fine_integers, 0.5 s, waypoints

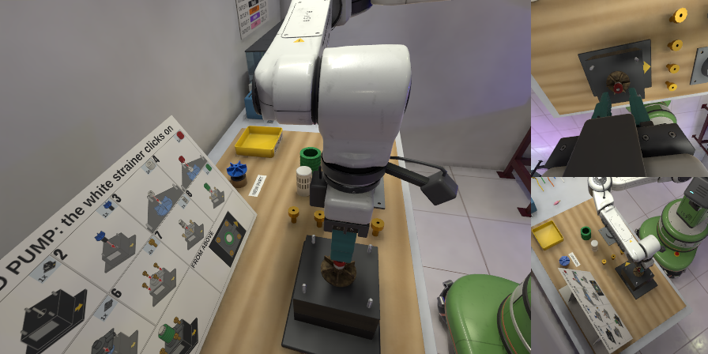R 663 195 170, -1 0 -100, -7 -100 0, 34. Base. Camera 691 446 494, 23 -74 -63, -97 -21 -10
66309,19493,16984,31349,-1112,-92,3419,0,0,0

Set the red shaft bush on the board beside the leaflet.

66381,19676,13459,31391,-1106,-44,3419,1,2,2
